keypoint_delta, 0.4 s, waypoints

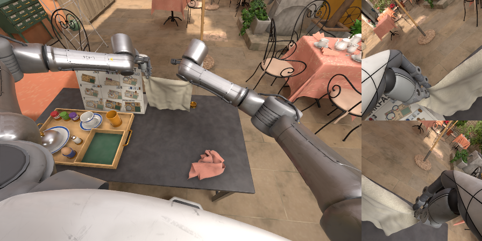R 55 477 605, 0 100 0, 14 0 99, 0, tips 18 45 133, 26 56 135, 6 54 134, -11 47 60. L -182 477 640, 0 100 0, -23 0 -97, 0, tips 18 -45 134, 27 -55 135, 7 -53 135, -12 -46 60. Base. Head 14 54. Camera 1578, 0 82 58, 100 0 0

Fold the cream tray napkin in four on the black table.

R500524475499501500499501500t502519492i497490496m499491495r500499501 L496524475t505461479i493518491m498518489 B500500500
